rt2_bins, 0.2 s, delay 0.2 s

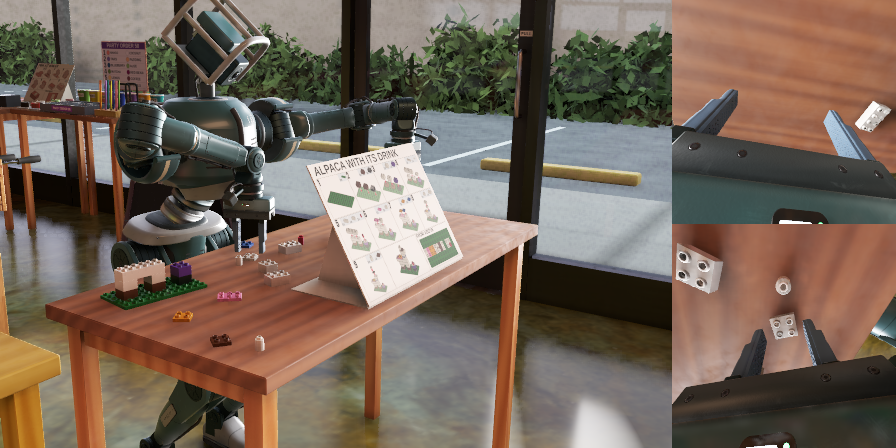R 297 -114 29, 0 0 -100, -87 -50 0, 47. L 380 382 116, 0 0 -100, 0 -100 0, 110. Base. Camera 1520 -1263 503, -62 74 -24, 77 64 1

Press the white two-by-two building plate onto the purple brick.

0 128 128 125 128 128 128 145 128 128 128 128 128 128 0 128 128 128
